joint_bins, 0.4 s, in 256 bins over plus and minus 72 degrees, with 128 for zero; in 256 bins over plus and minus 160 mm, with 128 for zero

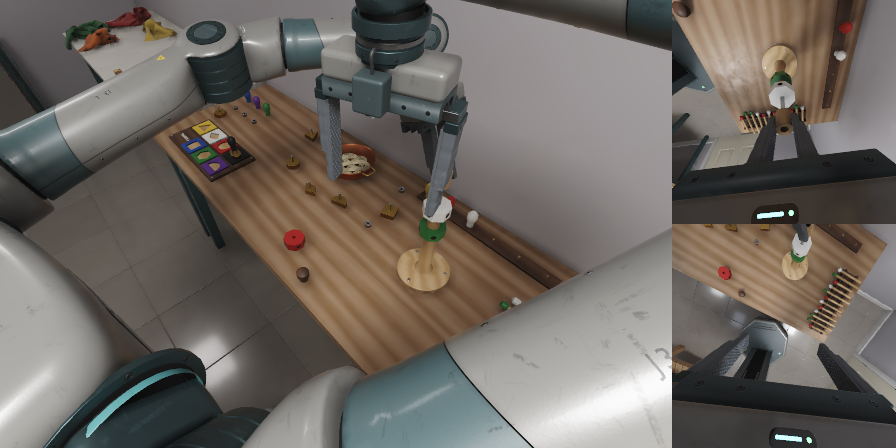R joints 130 42 -96 123 -55 92 -101, 428 -181 498, 0 0 -100, 0 -100 0, 128. L joints 98 -8 -98 47 120 -76 124, 684 -201 331, -12 -36 -93, 95 -31 0, 27. Torso joints 760. Base. Camera 113 -325 803, 56 39 -74, 52 -85 -5

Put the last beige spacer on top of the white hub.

128 128 128 128 128 128 128 255 123 128 127 129 125 132 127 34 128 128 128 128
